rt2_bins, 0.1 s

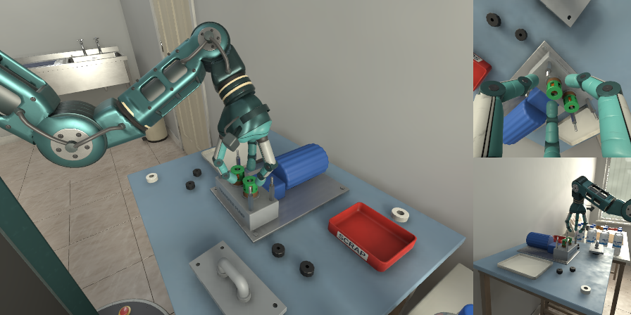R 460 268 148, 0 0 -100, -90 43 0, 44, tips 0 -31 152, 26 15 152, -26 15 153. Base. Camera 591 -112 435, -32 79 -52, 94 33 -6

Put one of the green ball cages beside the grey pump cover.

0 126 135 125 128 128 122 178 128 128 128 128 128 128 128 128 128 128 128 128
